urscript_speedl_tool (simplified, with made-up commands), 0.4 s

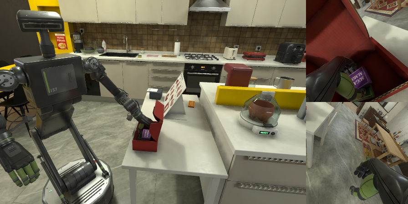R -443 508 424, 0 100 0, 89 0 -46, 33, tips 15 23 124, 21 71 125, 4 71 125, -12 72 121, -27 74 109. L -26 624 826, -1 100 0, -100 -1 9, 52, tips 15 -12 124, 21 -78 125, 4 -79 125, -13 -79 121, -28 -90 109. Base. Camera 1394, 1 43 90, 100 -2 0

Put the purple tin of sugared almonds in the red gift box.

right: speedl(in_tool([0.000, 0.001, 0.000, 0.00, 0.00, 0.00]), a=5)
right: rq_move(167)
right: set_thumb([0.000, 0.000, 0.000])
right: set_index([0.000, 0.000, 0.000])
right: set_middle([0.000, 0.000, 0.000])
right: set_ring([0.000, 0.000, 0.000])
right: set_little([0.000, 0.000, 0.000])
left: speedl(in_tool([0.002, -0.001, -0.001, 0.00, 0.00, 0.02]), a=5)
left: rq_move(118)
left: set_thumb([-0.001, 0.036, 0.004])
left: set_index([0.000, -0.018, 0.001])
left: set_middle([0.000, -0.016, 0.002])
left: set_ring([0.000, -0.006, 0.000])
left: set_little([0.000, 0.000, 0.000])
set_base([0.000, 0.000, 0.000])
